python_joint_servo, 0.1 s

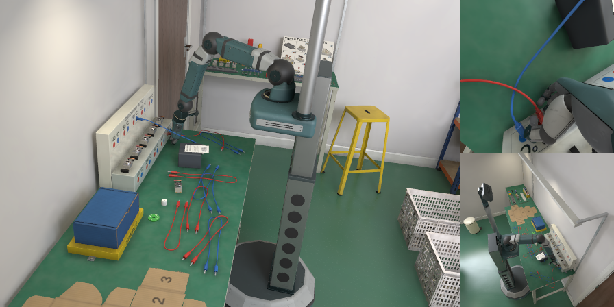R joints 19 74 89 -5 -131, 592 -220 831, 49 -64 -59, -5 65 -76, 16, tips 17 25 107, 17 68 108, 6 44 73. Torso joints 830. Base. Camera -48 1718 1824, 15 -87 -47, -97 -21 8
arm.servo_j([0.330, 1.288, 1.553, -0.084, -2.292])
arm.gripper.move(0.016)
arm.move_thumb(0.017, 0.025, 0.107)
arm.move_index(0.017, 0.068, 0.108)
arm.move_middle(0.006, 0.044, 0.073)
torso.move(0.830)
base.move(0.000, 0.000, 0.000)

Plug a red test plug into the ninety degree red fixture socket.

arm.servo_j([0.332, 1.286, 1.561, -0.090, -2.294])
arm.gripper.move(0.013)
arm.move_thumb(0.017, 0.027, 0.106)
arm.move_index(0.017, 0.067, 0.108)
arm.move_middle(0.006, 0.044, 0.074)
